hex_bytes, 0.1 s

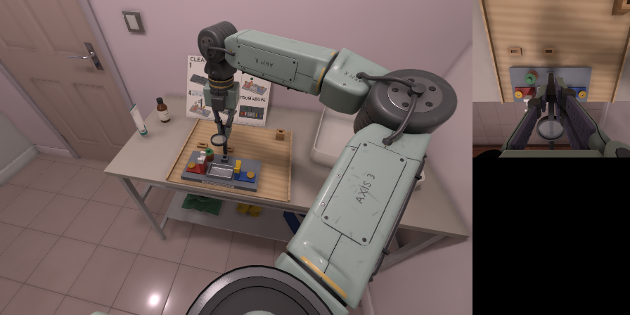R -36 408 488, 1 100 0, 98 0 -21, 11. Camera 568, 0 74 67, 100 0 0

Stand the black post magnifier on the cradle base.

7FD7FE805800800800F18
